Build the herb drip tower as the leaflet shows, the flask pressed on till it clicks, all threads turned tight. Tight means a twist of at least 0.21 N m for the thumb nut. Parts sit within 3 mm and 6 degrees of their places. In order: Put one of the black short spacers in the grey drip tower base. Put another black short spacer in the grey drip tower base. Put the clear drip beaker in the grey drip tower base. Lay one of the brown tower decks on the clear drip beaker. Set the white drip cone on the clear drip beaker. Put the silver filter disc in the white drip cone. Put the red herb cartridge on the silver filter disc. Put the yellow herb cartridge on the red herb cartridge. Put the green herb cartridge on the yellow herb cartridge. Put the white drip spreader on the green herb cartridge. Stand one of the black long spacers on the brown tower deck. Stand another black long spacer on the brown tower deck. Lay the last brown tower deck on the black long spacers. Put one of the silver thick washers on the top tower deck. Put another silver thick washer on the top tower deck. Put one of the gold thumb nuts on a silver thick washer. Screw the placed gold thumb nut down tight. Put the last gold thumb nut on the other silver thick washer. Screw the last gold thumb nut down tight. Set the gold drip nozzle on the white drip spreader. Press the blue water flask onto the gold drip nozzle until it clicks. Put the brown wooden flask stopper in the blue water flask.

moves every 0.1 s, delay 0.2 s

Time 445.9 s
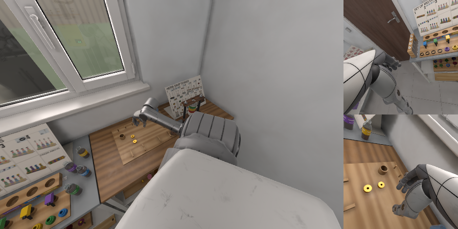C544 R439664384501600500405501531039t514523634i526578636m507578635r489543571e537631336 L360599151500600500591500459104t509510633i525388635m506387635r489387631e439603101 E434544

R472520491500499501500
R481514494500499501500
R491508497
hold
hold
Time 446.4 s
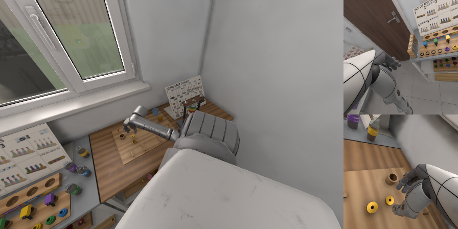C544 R426673380501600499404501529039t514523634i526578636m507578635r489543571e526634334 L360599151500600500591500459104t509510633i525388635m506387635r489387631e439603101 E434544

hold
hold
R501508500
R502517501
R502522501
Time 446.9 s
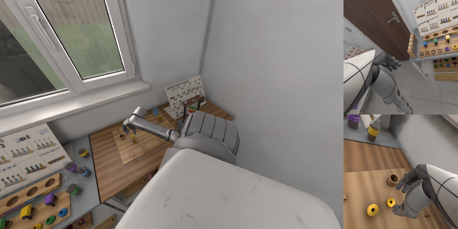C544 R426674380500600500404500529039t514523634i526578636m507578635r489543571e526634333 L360599151500600500591500459104t509510633i525388635m506387635r489387631e439603101 E434544

R502521500
R501518500
R501514500t500502500i500497500m500499500
R501509500t501505500i500494500m500495500
R501504500i500494500
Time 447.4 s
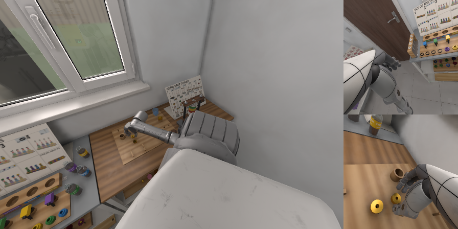C544 R426684381500600499404500529039t514523634i526577636m507578635r489543571e526635331 L360599151500600500591500459104t509510633i525388635m506387635r489387631e439603101 E434544

R501501500t501504500i500494500m500495500
Rt500503500i500494500m500495500
Rt500503500i500494500m500495500
Rt501503500i500494499m500495500
Rt500499500i500498499m500495500
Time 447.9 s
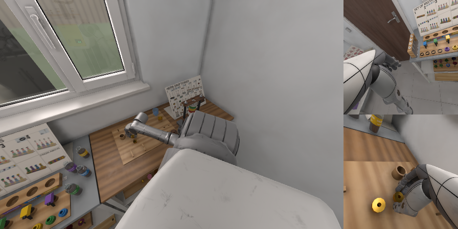C544 R426686381500600500404500529024t515529634i526568636m507570635r489543571e526636331 L360599151500600500591500459104t509510633i525388635m506387635r489387631e439603101 E434544

Rm500495500
Rm500498500
Rt501506499i499498500m500500499
Rt501511498i499496499m500498498r500501497
Rt501510498m500498499r500500497
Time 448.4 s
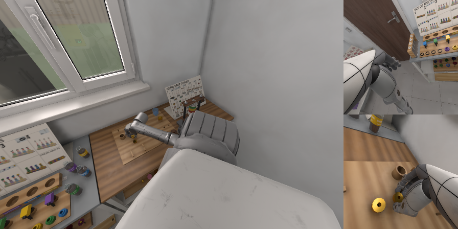C544 R426686381500600500404500529022t515527634i526566635m507565636r489543571e526636331 L360599151500600500591500459104t509510633i525388635m506387635r489387631e439603101 E434544

Rt501508499i499495499m500497499r500500497
Rt500508499r500500497
R501498500t500508499r500500497
R501491500t500509498r500500497
R502481500501499500500t500509498i499494498r500501497
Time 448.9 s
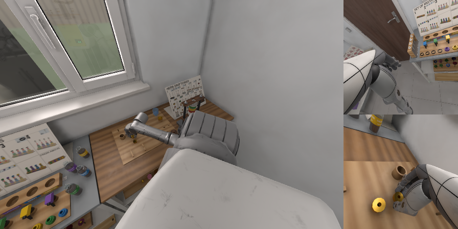C544 R426686380500600500404500529020t515530634i526566636m507566635r489544566e526636331 L360599151500600500591500459104t509510633i525388635m506387635r489387631e439603101 E434544

R507472500500496500500t500509498r500501497
R515468499500493500500t500509498r500501497
R529469497500492500500t500510497m500496499r500501498
R543472496499491500500t500511497i499493498e541488508
R551475495499491500500t500511497r500501499
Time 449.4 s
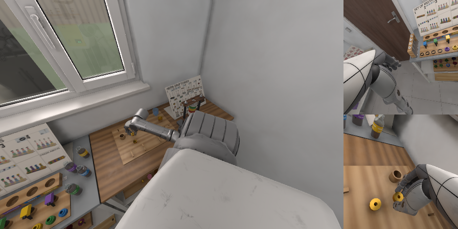C544 R430674380500600501403500522020t515530634i526566636m507566635r489545561e534632335 L360599151500600500591500459104t509510633i525388635m506387635r489387631e440603101 E434544

R552476495499491500500t500511497m500496498
R553476496499492500500t500511497
R553477496499492500500t500511497
R553477495499492499500t500511498
R553477496499492499500t500511498e545475498
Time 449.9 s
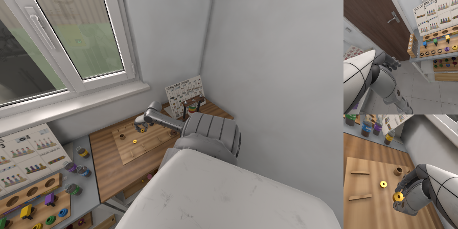C544 R455662378500600501400499508019t515530634i526566636m507565635r489546560e559623337 L360599151500600500591500459104t509510633i525388635m506387635r489387631e439603101 E434544

R553477497499492499500t500511498
R553477499499492500500t500511497
R552477502499492500500t500511497
R552477504499493500500t500511497
R552477506499493499500t500511497e532471492
